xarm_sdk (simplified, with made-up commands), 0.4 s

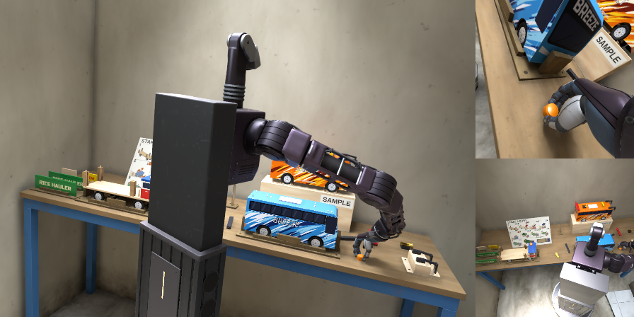R 492 -321 794, 0 0 -100, 50 86 0, 19, tips 13 24 104, 20 56 105, 5 55 105, -8 34 51, -17 33 47. Base. Camera -744 -702 1358, 75 62 -20, 65 -75 11
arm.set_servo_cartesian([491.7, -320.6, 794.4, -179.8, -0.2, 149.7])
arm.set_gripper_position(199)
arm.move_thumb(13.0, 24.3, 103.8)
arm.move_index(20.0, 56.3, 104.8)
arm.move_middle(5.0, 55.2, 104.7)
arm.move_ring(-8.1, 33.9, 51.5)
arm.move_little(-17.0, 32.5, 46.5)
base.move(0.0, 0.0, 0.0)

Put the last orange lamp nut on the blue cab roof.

arm.set_servo_cartesian([491.5, -321.2, 805.6, -179.9, -0.2, 149.7])
arm.set_gripper_position(47)
arm.move_thumb(13.9, 38.7, 99.6)
arm.move_index(18.7, 49.0, 102.6)
arm.move_middle(4.9, 47.0, 101.7)
arm.move_ring(-8.1, 33.8, 49.2)
arm.move_little(-17.1, 32.6, 44.2)
base.move(0.0, 0.1, 0.0)
